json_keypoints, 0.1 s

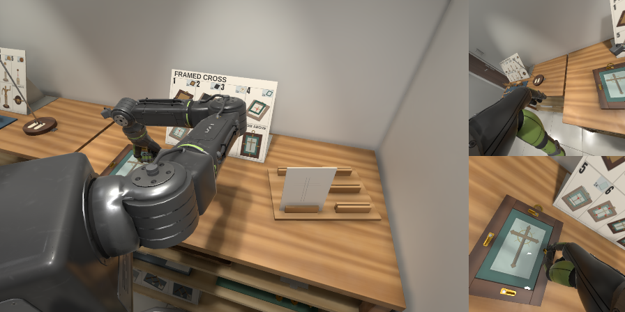R 470 -139 60, -33 35 -88, 60 -64 -48, 0, tips 33 78 94, 28 111 121, 5 40 64, -10 37 59, -21 37 55. L 447 171 312, 0 0 -100, -100 0 0, 96, tips 15 12 123, 21 -106 124, 4 -106 125, -13 -107 122, -28 -104 102. Base. Camera -202 -248 630, 72 -24 -65, -31 -95 0
{"right": {"points": [509.5, -181.0, 165.0, 464.2, -132.4, 64.6, 476.3, -145.2, 54.9], "thumb": [33.1, 78.3, 94.0], "index": [28.5, 110.5, 121.3], "middle": [5.3, 40.2, 63.9], "ring": [-9.7, 37.5, 59.1], "little": [-21.5, 37.3, 54.5]}, "left": {"points": [447.2, 171.3, 432.5, 388.8, 171.2, 312.6, 504.8, 171.3, 312.3], "thumb": [15.1, 12.0, 123.1], "index": [21.1, -105.7, 124.2], "middle": [4.0, -106.2, 125.3], "ring": [-12.5, -106.9, 121.5], "little": [-28.1, -104.4, 102.2]}, "base": [0.0, 0.0, 0.000]}

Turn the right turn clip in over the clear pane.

{"right": {"points": [506.0, -172.5, 164.9, 460.7, -123.9, 64.5, 472.9, -136.6, 54.9], "thumb": [33.1, 78.2, 93.9], "index": [29.0, 109.8, 121.6], "middle": [5.3, 40.2, 63.8], "ring": [-9.7, 37.4, 58.7], "little": [-21.2, 37.4, 54.6]}, "left": {"points": [447.2, 171.7, 432.5, 388.8, 171.5, 312.7, 504.8, 171.6, 312.4]}, "base": [-0.2, 0.0, 0.000]}
